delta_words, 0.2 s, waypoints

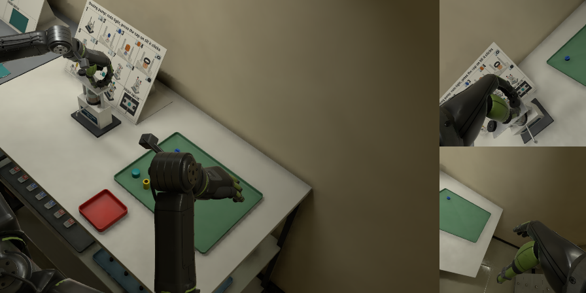R 60 790 558, 0 100 0, 76 0 65, 96, tips 15 -12 123, 21 106 124, 4 106 125, -13 107 122, -28 104 102. L -277 1008 1163, 0 100 0, -77 0 -64, 19, tips 15 -29 124, 23 -63 125, 7 -64 126, -10 -41 57, -22 -41 52. Base. Camera 2017, 8 74 67, 99 -11 0

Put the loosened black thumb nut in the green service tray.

R left 1 tipaway 0 L right 10 up 45 near 8 close 15t501491498i500503499m500506498r500498498l500500500 B500500500
